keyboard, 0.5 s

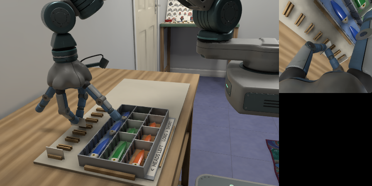R -183 304 561, 3 100 -1, -30 0 -95, 0, tips 0 -9 157, 120 0 142, 0 10 157, -122 0 140. Base. Camera 370, -1 39 92, 100 4 0

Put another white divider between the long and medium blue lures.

> d71 r12 s28 index 1 0 -2 ring 1 0 1
